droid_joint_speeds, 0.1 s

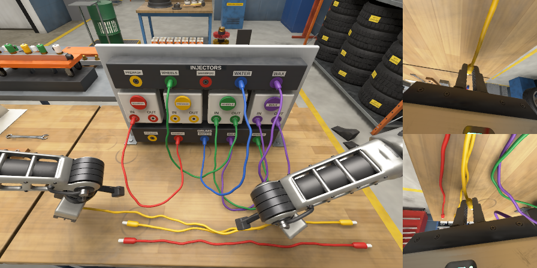R joints 78 35 -125 126 -132 94 -16, 302 -221 55, 21 -45 -87, 87 48 -4, 13. L joints 80 55 -124 117 -128 90 -18, 322 357 55, 1 57 -82, -100 5 2, 13. Torso joints 480. Base. Head 0 46. Camera 120 0 554, 70 0 -72, 0 -100 0

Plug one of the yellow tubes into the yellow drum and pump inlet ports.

[0.19, -0.27, 0.41, 0.37, 0.74, 0.27, 0.19, 1.00, 0.50, 0.23, -0.05, 0.51, 0.11, 0.19, -0.62, 1.00, -0.002, 0.000, 0.000, 0.00, 0.00, 0.00]
